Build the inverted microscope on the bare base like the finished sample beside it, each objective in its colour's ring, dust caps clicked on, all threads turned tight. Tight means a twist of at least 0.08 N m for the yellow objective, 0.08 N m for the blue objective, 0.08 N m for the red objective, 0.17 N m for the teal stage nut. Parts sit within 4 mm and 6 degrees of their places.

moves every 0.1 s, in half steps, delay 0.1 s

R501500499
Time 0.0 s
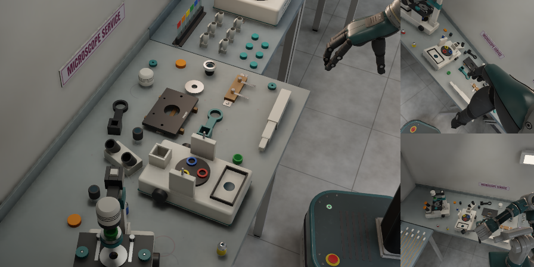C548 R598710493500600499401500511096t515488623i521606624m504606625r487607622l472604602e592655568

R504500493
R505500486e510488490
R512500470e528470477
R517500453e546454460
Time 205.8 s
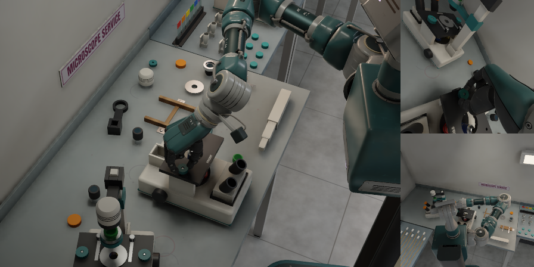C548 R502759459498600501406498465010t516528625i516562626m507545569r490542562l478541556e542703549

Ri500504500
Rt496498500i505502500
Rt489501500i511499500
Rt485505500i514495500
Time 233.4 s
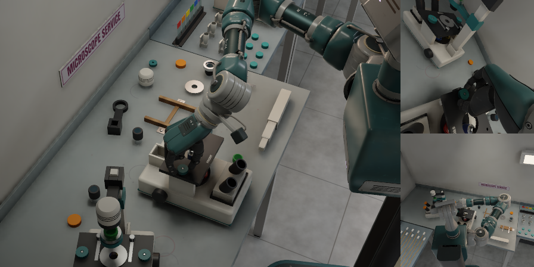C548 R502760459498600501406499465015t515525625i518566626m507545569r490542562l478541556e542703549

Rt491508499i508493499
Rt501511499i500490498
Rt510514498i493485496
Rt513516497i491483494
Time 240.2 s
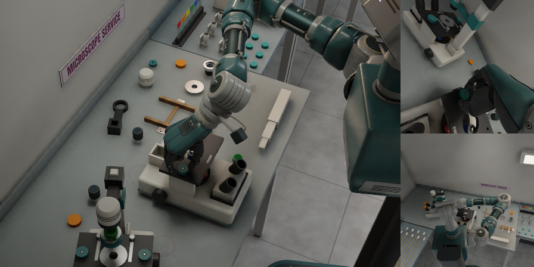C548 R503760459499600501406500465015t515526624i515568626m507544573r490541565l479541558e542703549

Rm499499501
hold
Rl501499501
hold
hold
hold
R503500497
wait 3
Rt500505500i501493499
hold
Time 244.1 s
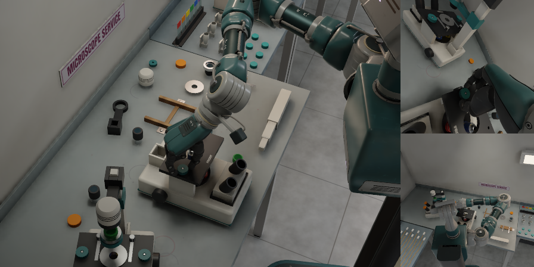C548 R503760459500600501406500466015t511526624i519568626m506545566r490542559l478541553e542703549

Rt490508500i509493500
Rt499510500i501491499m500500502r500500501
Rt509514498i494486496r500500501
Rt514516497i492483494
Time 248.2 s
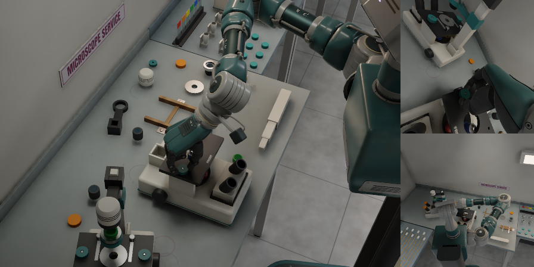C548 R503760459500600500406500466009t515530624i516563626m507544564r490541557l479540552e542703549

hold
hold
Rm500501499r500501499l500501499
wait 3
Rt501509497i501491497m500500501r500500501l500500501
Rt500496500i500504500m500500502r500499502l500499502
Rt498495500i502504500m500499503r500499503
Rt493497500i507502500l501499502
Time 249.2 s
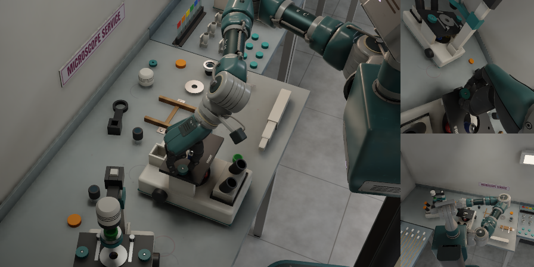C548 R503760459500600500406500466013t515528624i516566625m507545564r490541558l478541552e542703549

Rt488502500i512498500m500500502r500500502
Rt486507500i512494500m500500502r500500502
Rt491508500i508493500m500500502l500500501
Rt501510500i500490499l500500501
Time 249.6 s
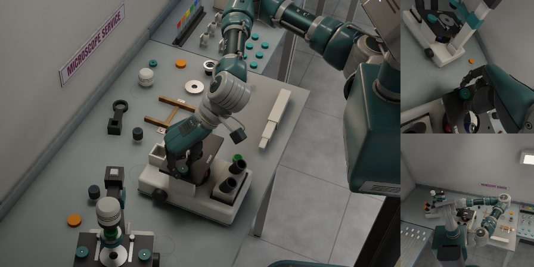C548 R503760459500600500406500466009t501530624i530563626m507545567r490541560l479541554e542703549

Rt510514498i493486496m500500501r500500501l500500501
Rt513516497i491483494m500500501
Rt515510499i494488496
Rt515510499r500500501l500500501
Rt516511498i494488495
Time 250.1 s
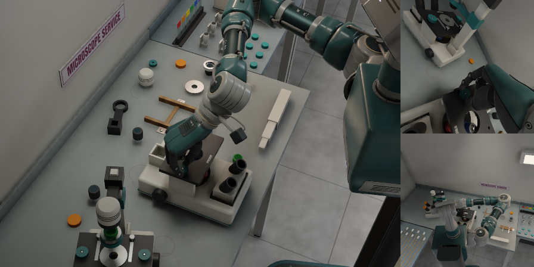C548 R503760459500600500406500466000t502536624i528557626m507544568r490541561l478541555e542704549

Rt516512496i493487493m500500501
Rt516513495i492487493
Rt517514495
Ri495486494
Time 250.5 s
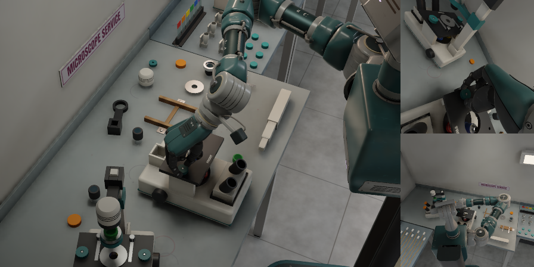C548 R503760458500600500406500465004t504533624i523559625m507544569r490541562l478541556e542704549

Rt514517494i497485494
hold
Rt509515495i498488495
Rt508505499i497498499
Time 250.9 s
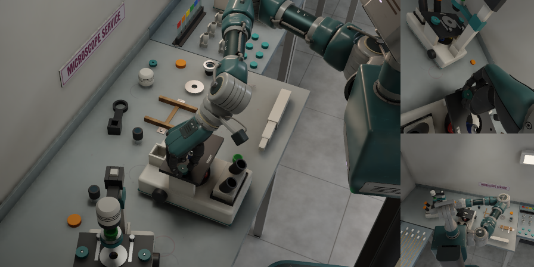C548 R504760457500600500406500465006t508531624i519559625m507544569r490541562l478541556e542704549

Rt508496500i496507500
Rt509494501i497508501
Rt503496500
Ri500502500
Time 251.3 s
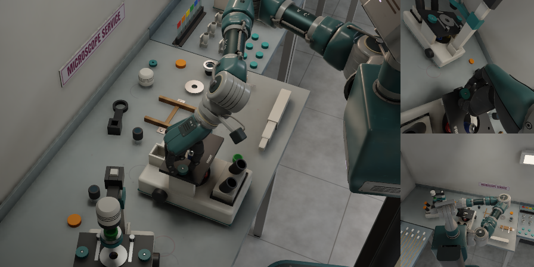C548 R503760459500600500406500466015t516526624i515567626m507545569r490541562l478541556e542704549

Rt499499500i501501500
Ri500501500
Rm500500501
Rm500500502r500499503l501499503
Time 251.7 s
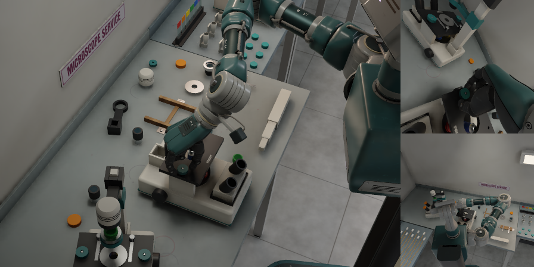C548 R503760459500600500406500466017t516525624i515568626m507545569r490541562l478541556e542703549

hold
R503498497t500499500i500502500m499500502l500499503
R503490497t500497500i500504500m499500502r500500502
R501478499t500498500i500501500m500500502
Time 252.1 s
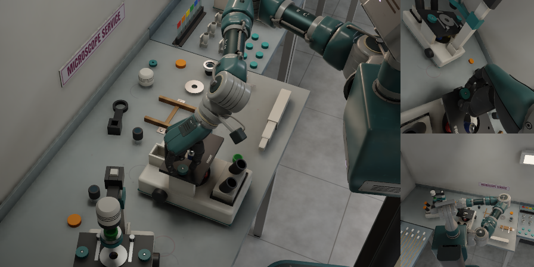C548 R503760459500600500406500466018t516524624i515570626m506544572r490540565l479539559e542703549

R500456503t500497500i500503500
R498438511m500499501
R494426536m500499501
R488426563500504500500
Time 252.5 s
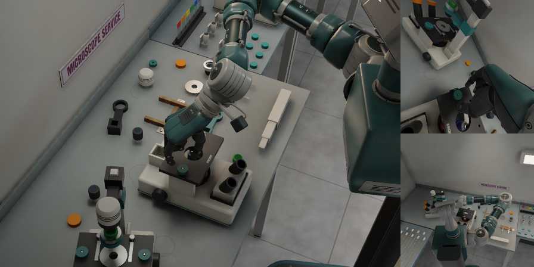C548 R503750461500600500406500466022t515521624i515573626m506544574r490540566l478539560e543700550

R483436585500508500500e565476559
R479452598500512500500e571486559
R479468604501514501500e572496554
R481480608501514501500
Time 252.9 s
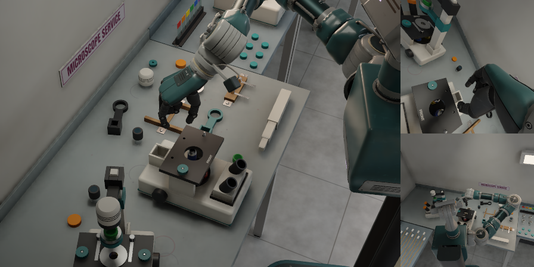C548 R499738479500600500404500472023t515521624i515574626m506543574r490540566l478539560e556695561

R481488611501514499500
R481494611500514500500
R482504609500514500500
R482510609500514500500
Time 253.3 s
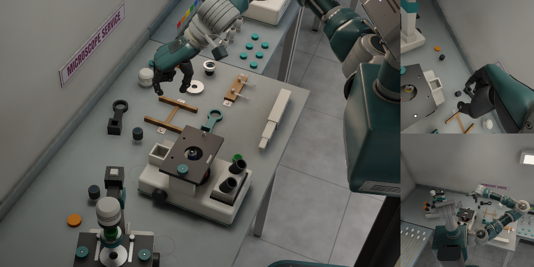C548 R495736502500600500402500482023t515521624i515574626m506543574r490540566l478539560e570697570

R483514611501514499500
R482518609501514501500e557512521
R483524608501514501500
R483528608501514501500
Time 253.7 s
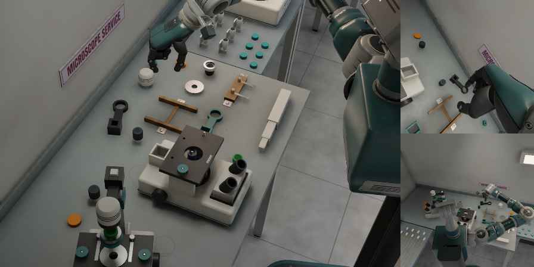C548 R491740526500600500400500491023t515521624i515574626m506543574r490540566l478539560e582701575

R483532608500514500500
R483536605500512500500
R483540602500512500500
R482544601501514501500
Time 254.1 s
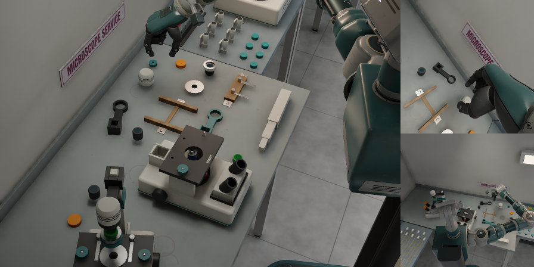C548 R488747548500600500400500500023t515521624i515574626m506543574r490540566l478539560e589704577

R482548601501514501500
R482552598501512501500e500508500
R483558594500512500500e491506497
R481564590500512500500e484508496
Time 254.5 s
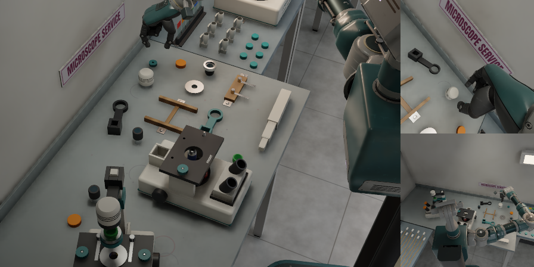C548 R484757569500600500400500509023t515521624i515574626m506543574r490540566l478539560e591707578

R483572583501510501500e477514495
R485578574501506501500
R490576554
R493570534
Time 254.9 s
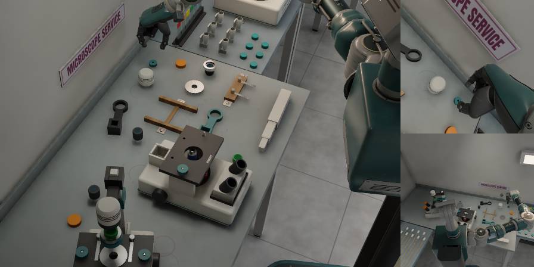C548 R481773586500600500401500515023t515521624i515574626m506543574r490540566l478539560e587709577

R496552516501502501500
R500534506
R501514499
R503504497
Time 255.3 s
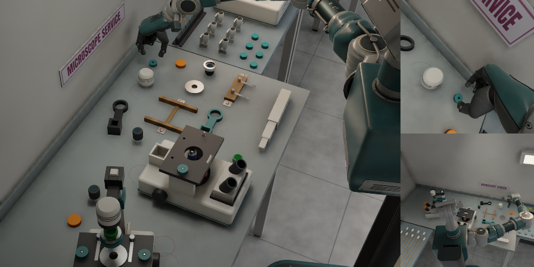C548 R480783590500600500401500516023t515521624i515574626m506543574r490540566l478539560e583713576

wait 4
R501496496
hold
hold
hold
R501506501
R503518506499500501500
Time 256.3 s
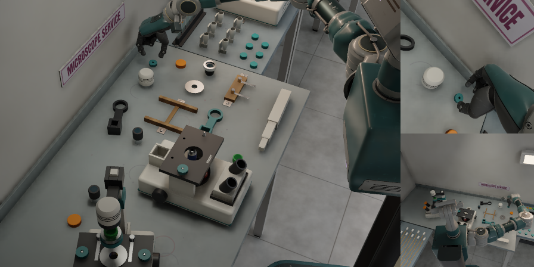C548 R480783590500600500401500516023t515521624i515574626m506543574r490540566l478539560e583713576

R504534507
R504544504t500503500i500496500
R503540500i500496499
R501526499t500509498i500491498m500500499r500500498l501500499
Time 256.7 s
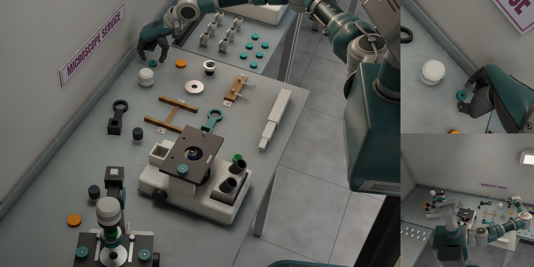C548 R480791592499600500401500516020t515522624i515572626m506543574r490540566l478539560e582715575

R503510497t499500500i500499500m500500501r499500500l501500500
R503502497t500504499i500495499m500500499r500500499l500500499
Rt500498501i500501501m500500501r500500501l500500501
Rt500503500i500497500m500501500r500501500l500499500
Rt500499501i500501501m500500501l500500501
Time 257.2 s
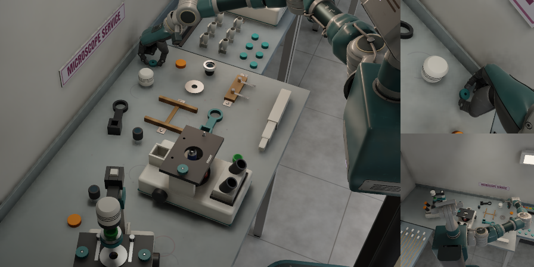C548 R480793592499600500401499516013t515527624i516566625m506544574r490540566l479539559e581716575

Rt500504500i500496500
Rt500504500i500496500
Rt500505500i500495500r500499500
Rt500503499i500497499l500500499
Rt501509497i501490497m500500497r500500498l501500498
Rt501515495i502485494r500500497l501500497
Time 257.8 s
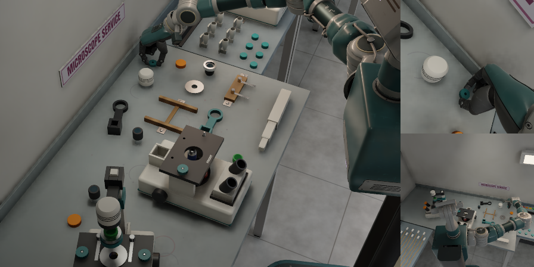C548 R480793592499600500401499516010t515529625i515564626m506543574r490540566l478539560e581716575

Rt501516495i502484495m500500497r500500497
Rt501516495m500500497r500500497l501500497
Rm500500497r500500497
Ri503484495m500500497r500500497l500500498
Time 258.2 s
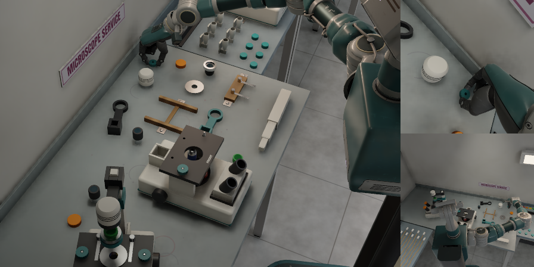C548 R480793592499600500401499516008t515530624i515563625m507543571r490540562l479539556e581716575

Rm500500497r500500497l500500498
R503496497
R503488497m500500497r500501498l500501498
R501474496500498500500
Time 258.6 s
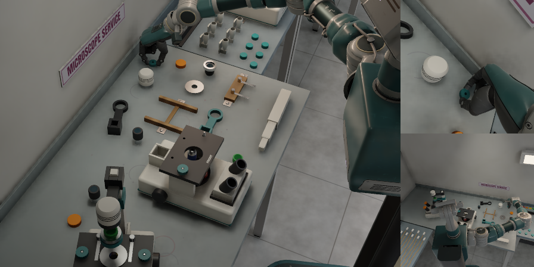C548 R480793592499600500401499516008t515530624i516563625m507544567r490540559l479539554e581716575

R504452493500496500500t503516495m500500497r500501498l500501498
R508432486500492500500e514476508
R513412471500482500500
R520402456500472500500m500502499r499502499l500501499
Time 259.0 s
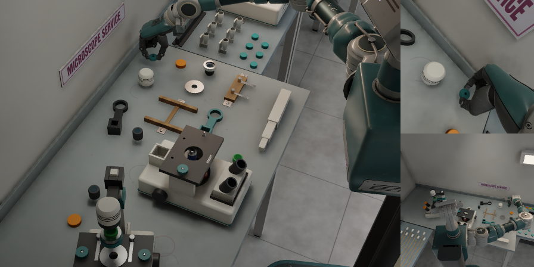C548 R481785591499600500401499513008t515530624i516563625m507544564r491541557l478541552e584713576

R527400440500464500500
R529406431500458500500
R530412424499456499500
R532418420499456499500
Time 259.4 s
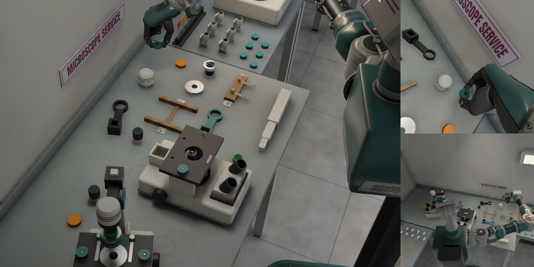C548 R485766580499600500400499490009t515530624i516563625m507545563r490543556l478542551e591709578

R531422414499458499500
R534424411500458500500
R534430408500460500500e503484500
R534434406499460499500
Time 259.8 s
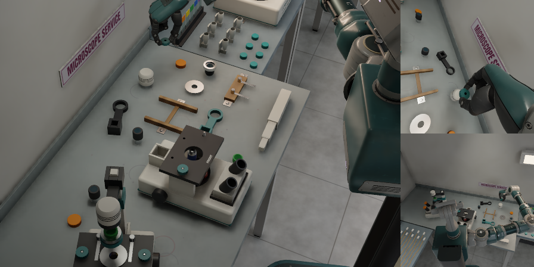C548 R491750563500600500408499461009t515530624i516563625m507545563r490543556l478542551e594707578

R534438403499460499500
R534444400499458499500
R535450399499458499500
R535456396500458500500
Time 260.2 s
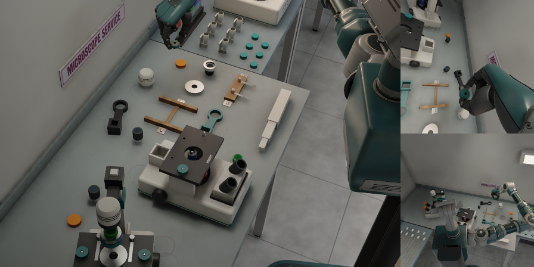C548 R497737544500600500422500437009t515530624i516563625m507545563r490543556l478542551e593704578

R538466393500456500500e471486492
R539478391499454499500
R538492390499450499500
R538506390499448499500
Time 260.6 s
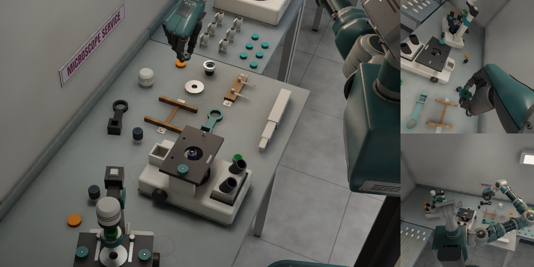C548 R504730523500600500445500416009t515530624i516563625m507545563r490543556l478542551e587702577

R539524394499448499500
R540542400497446500500
R536560410497446500500e451512482
R532572423497450500500
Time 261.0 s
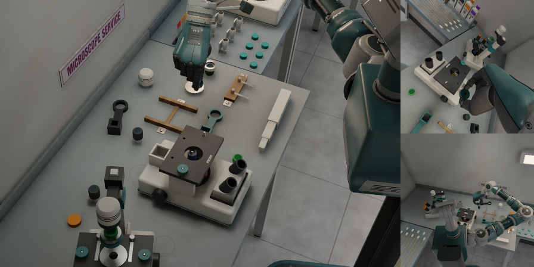C548 R511734501500600499480500402009t515530624i516563625m507545563r490543556l478542551e576703573

R524576443500462500500
R516570463500474500500
R508550480
R505532491499496501500
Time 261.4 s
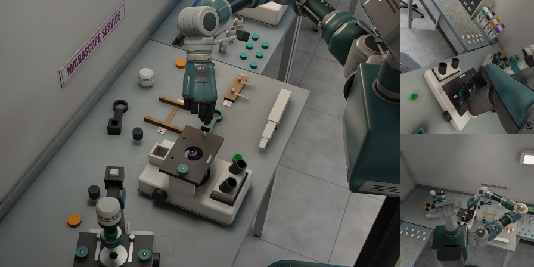C548 R516749489501600499508499400009t515530624i516563625m507545563r490543556l478542551e568707570

R504516496500498500500
hold
hold
hold
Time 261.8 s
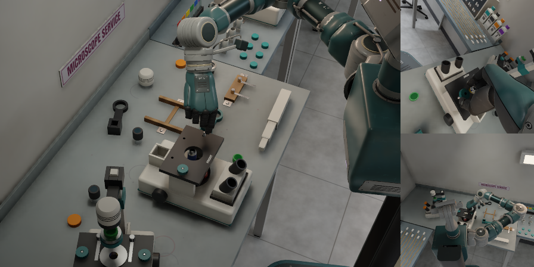C548 R516754488501600499511499401009t515530624i516563625m507545563r490543556l478542551e567709569

hold
hold
R501500499
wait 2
R500502500
R497506500499502501500
R497508500
R500508497
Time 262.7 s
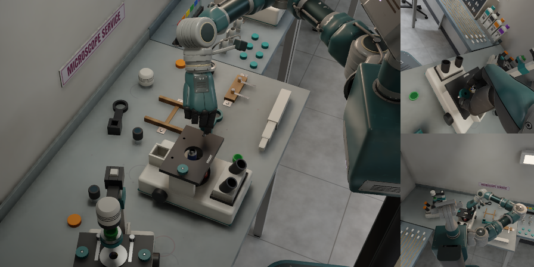C548 R516755488500600499510499401009t515530624i516563625m507545563r490543556l478542551e567709569

R501508496
R501508496
R501508499
R501506499
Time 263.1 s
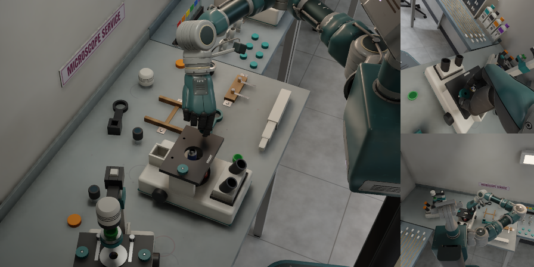C548 R515756488500600499510499400009t515530624i516563625m507545563r490543556l478542551e567710569

R501504499
R503504497
R503506497t503515496i502484494
R503508497
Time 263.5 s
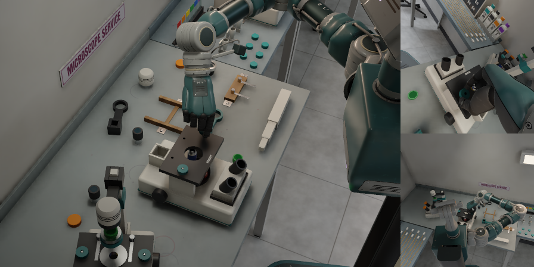C548 R515758488500600499510499400009t515530624i516563625m507545563r490543556l478542551e567710569

R501510499
R501510499
R501508499
R501498499
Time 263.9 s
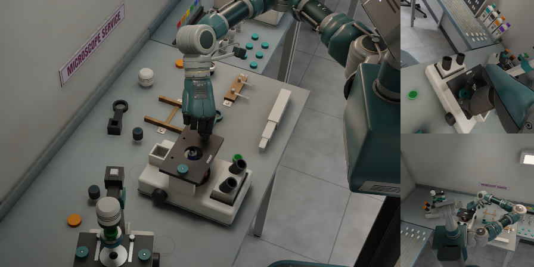C548 R515759488500600498510498400009t517530624i516562625m507546563r490543556l478542551e567711569

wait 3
Rt500516495
hold
Rt501514496i502487496m500500501r500500501l500500501
Rt501499500i500501500m500500502r500499502
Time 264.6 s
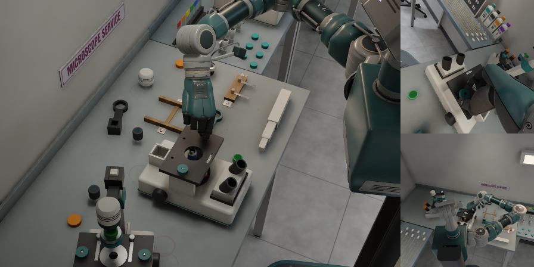C548 R515759488500600499510499400009t516530624i516563625m507546563r490543556l478542551e567711569

R501500499t500495500i501505500m500500503r500499502l500499502
Rt495496500i504503500r500500502
Rt490499500i510500500m500500502r500500502l501499502
Rt487504500i513496500r500500502
Rt489506500i511494500m500499502
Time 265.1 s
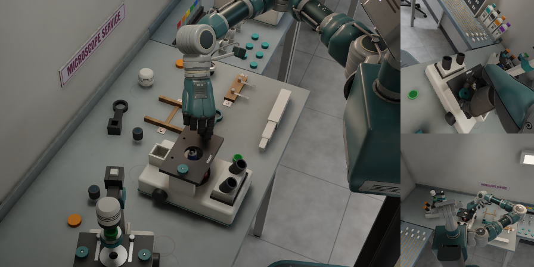C548 R515759488500600499510499400015t512526624i521566625m507545566r490542559l478541553e567711569

Rt497509500i503492499r500500501l500500501
Rt506514499i495487497
Rt512517497i491483494m500500501r500500501
Rt515511498i493486495
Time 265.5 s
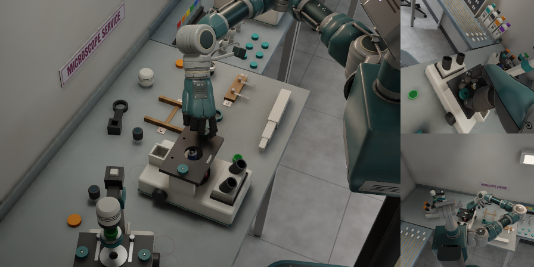C548 R515759488500600499510499400002t503535624i529558625m507544568r490542560l478540555e567711569

Ri494487495l501500501
Rt514512496i494487494
Rt513514495i493486493r500500501
Rt513515495i493485493m500500501
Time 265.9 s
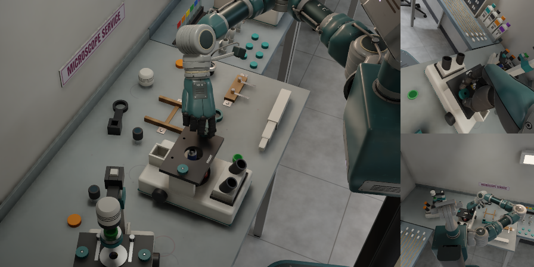C548 R515759488500600499510499400004t507533625i527559625m507545568r490542561l479540555e567711569

Rt513516494
Rt513518493i496483493
Ri497482493
Rt510520493
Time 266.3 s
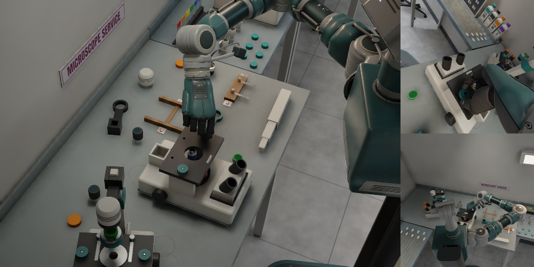C548 R515759488500600499510499400008t512530624i521562625m507545569r490542562l479540556e567711569

Rt504500500i497500500
Rt502497500i498503500
Rt502496500i499504500
Rt498497499i502503499
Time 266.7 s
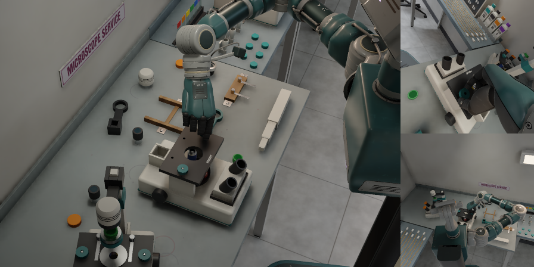C548 R515759488500600499510498400012t518528625i515565626m507545569r490542562l479540556e567711569

Rt491499499i508500499
Rt486503500i513497500
Rt486506500i513494500
Rt493508500i507493500
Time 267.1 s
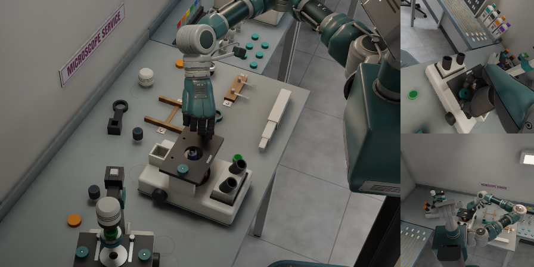C548 R515759488500600499510499400014t510526624i524566625m507545569r490542562l479540556e567711569

Rt502512499i498489498
Rt510516498i492484495
Rt512517497i491483494
Rt514512498i493486495
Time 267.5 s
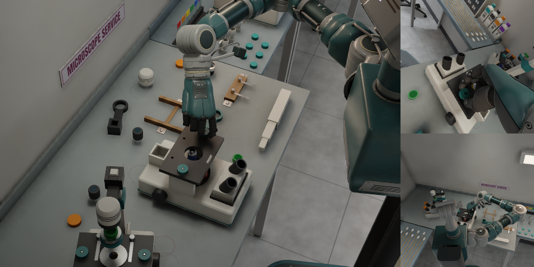C548 R515759488500600499510499400002t504535624i529558625m507545569r490542562l479540556e567711569

Rt514512497i494486494
Rt515513496
Rt514515495i494485493
Rt514516494
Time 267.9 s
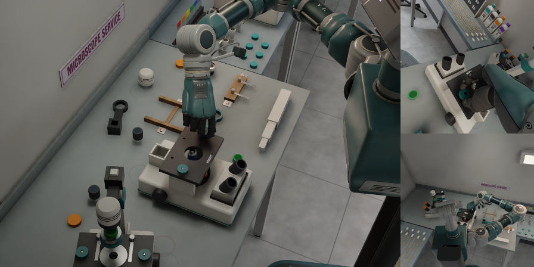C548 R515759488500600499510499400005t507533625i526560625m507545569r490542562l479540556e567711569

Rt513517494i495483493
Rt512519493i496482493
hold
hold
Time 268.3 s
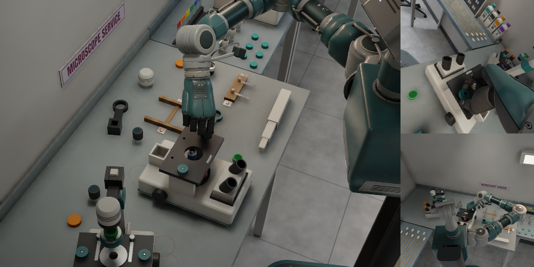C548 R515759488500600499510499400009t513530625i519562626m507545569r490542562l479540556e567711569

Rt503499499i498501499
Rt502496499i498504499
Rt500496499i499503499
Rt494498500i505501500
